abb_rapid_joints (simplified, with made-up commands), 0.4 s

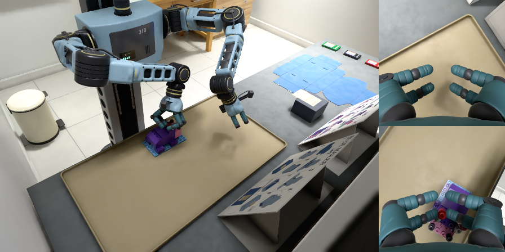R joints 105 11 -111 105 -94 95 62, 425 -71 111, 25 -43 -87, -87 -50 0, 10, tips 19 -13 109, 19 13 109, -19 13 109, -19 -13 109. L joints 104 29 -120 93 -104 83 34, 550 221 89, 25 43 -87, 86 -50 0, 26, tips 19 21 109, 19 -21 109, -19 -21 109, -19 21 109. Torso joints 618. Base. Camera 987 -468 805, -53 48 -70, 64 77 4
T_ROB_R: MoveAbsJ [105.4,10.6,-111.5,104.9,-94.0,94.9,61.7], v10, fine, tool0;
T_ROB_R: g_MoveTo 10.1;
T_ROB_R: Set_thumb [18.6,-13.3,109.0];
T_ROB_R: Set_index [18.6,13.0,109.2];
T_ROB_R: Set_middle [-18.6,13.5,109.1];
T_ROB_R: Set_ring [-18.6,-13.5,108.9];
T_ROB_L: MoveAbsJ [104.5,29.2,-120.1,92.7,-104.1,82.7,34.4], v10, fine, tool0;
T_ROB_L: g_MoveTo 26.4;
T_ROB_L: Set_thumb [18.6,21.3,109.0];
T_ROB_L: Set_index [18.6,-21.3,109.0];
T_ROB_L: Set_middle [-18.6,-21.0,108.9];
T_ROB_L: Set_ring [-18.6,21.4,109.1];
Set_torso [617.8];
Set_base [0.0,0.0,0.0];

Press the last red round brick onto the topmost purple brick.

T_ROB_R: MoveAbsJ [104.7,10.3,-112.1,104.5,-94.7,94.3,62.0], v20, fine, tool0;
T_ROB_R: g_MoveTo 10.4;
T_ROB_R: Set_thumb [18.6,-13.6,109.1];
T_ROB_R: Set_index [18.6,13.2,109.4];
T_ROB_R: Set_middle [-18.6,7.8,106.0];
T_ROB_R: Set_ring [-18.6,-8.4,105.9];
T_ROB_L: g_MoveTo 26.1;
T_ROB_L: Set_thumb [18.6,21.3,108.9];
T_ROB_L: Set_index [18.6,-21.3,108.9];
T_ROB_L: Set_middle [-18.6,-21.5,108.2];
T_ROB_L: Set_ring [-18.6,20.9,109.3];
Set_base [0.1,0.0,0.0];
